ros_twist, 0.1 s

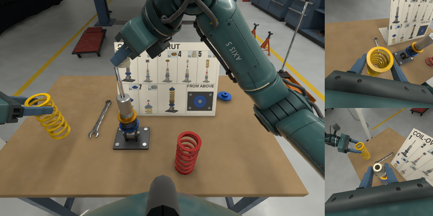R 452 93 348, 32 66 -67, 90 -44 0, 33. L 441 356 200, 66 -38 -65, -51 -86 0, 64. Base. Head 0 45. Camera 111 1 521, 71 0 -71, 0 -100 0

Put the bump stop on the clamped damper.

right_twist: {linear: {x: 0.037, y: 0.062, z: -0.012}, angular: {x: 0.00, y: 0.00, z: 0.00}}
right_gripper: {position: 0.000}
left_twist: {linear: {x: 0.000, y: 0.000, z: 0.000}, angular: {x: 0.00, y: 0.00, z: 0.00}}
left_gripper: {position: 0.054}
cmd_vel: {linear: {x: 0.000, y: 0.000}, angular: {z: 0.00}}
head: {pan: 0.00, tilt: 0.00}
